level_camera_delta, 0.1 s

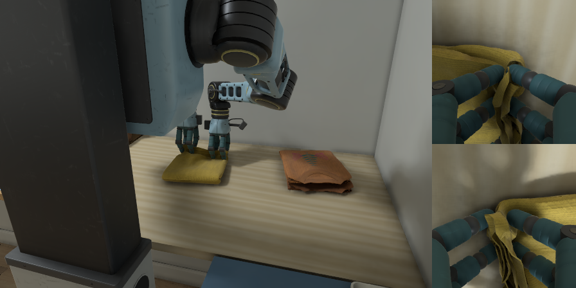R 3 447 983, -3 99 -15, -24 -15 -96, 9, tips 19 -15 127, 19 10 125, -19 11 126, -19 -10 125. L -105 426 993, -4 99 -15, 23 15 96, 0, tips 19 10 128, 19 -7 127, -19 -9 128, -19 8 128. Base. Camera 465, -1 38 93, 100 2 0

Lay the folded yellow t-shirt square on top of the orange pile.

R499501496498500501491t500518493i500476488m500475487r500524488 L500500500500500500499t499477487i500531478m500533476r500467475
